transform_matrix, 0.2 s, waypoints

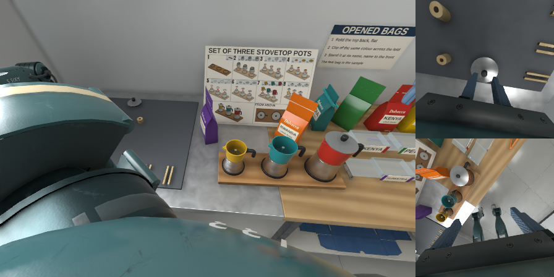R 478 -54 376, 0 0 -100, 0 -100 0, 110. L 85 766 69, 1 2 -100, -80 -60 -2, 32. Base. Head 45 47. Camera 86 56 537, 48 48 -73, 71 -71 0
right matrix: 1.000 0.000 0.000 0.478 0.000 -1.000 0.000 -0.054 0.000 0.000 -1.000 0.376; gripper: 0.110
left matrix: 0.597 -0.802 0.014 0.085 -0.802 -0.597 0.016 0.766 -0.004 -0.021 -1.000 0.069; gripper: 0.032
base: 0.000 0.000 0.000
head: 0.786 0.819

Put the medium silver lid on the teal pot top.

left matrix: 0.597 -0.802 0.014 0.086 -0.802 -0.597 0.016 0.765 -0.005 -0.020 -1.000 0.057
